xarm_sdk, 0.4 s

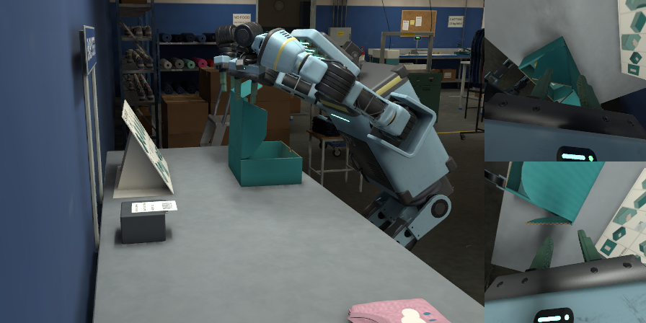R 579 -155 304, 1 21 -98, 79 60 14, 45. L 587 168 307, 0 -20 -98, 74 -65 13, 45. Base. Camera 965 1810 515, -21 -95 -24, -98 22 0
right.set_servo_cartesian([578.6, -155.3, 304.2, 172.1, -9.1, 128.7])
right.set_gripper_position(351)
left.set_servo_cartesian([587.4, 168.4, 306.8, 172.2, 8.5, 47.5])
left.set_gripper_position(350)
base.move(0.0, 0.0, 0.0)

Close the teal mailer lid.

right.set_servo_cartesian([574.2, -148.5, 277.4, 171.5, -8.6, 128.1])
left.set_servo_cartesian([584.6, 160.5, 278.2, 171.7, 8.5, 46.9])
base.move(0.1, 0.0, 0.0)
